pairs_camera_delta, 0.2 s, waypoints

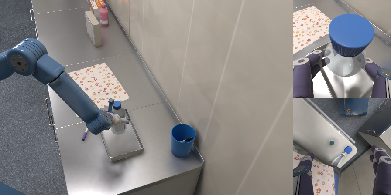R -435 361 601, -3 72 70, 41 -63 66, 126, tips 0 -75 146, 12 74 147, -12 74 147. L -131 86 1220, 17 -1 99, 96 21 -16, 63, tips 0 45 146, 12 -34 146, -12 -36 146. Camera 1052, 3 -72 -70

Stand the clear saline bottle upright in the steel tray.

R: position x=-1 y=+1 z=+0 rotation rx=+0.0 ry=+0.1 rz=-0.1 | L: position x=-1 y=+11 z=+9 rotation rx=+0.0 ry=+0.1 rz=-0.1 grip=-15 thumb thumb_x=+0 thumb_y=-21 thumb_z=-3 index index_x=+0 index_y=+16 index_z=-3 middle middle_x=+0 middle_y=+17 middle_z=-3
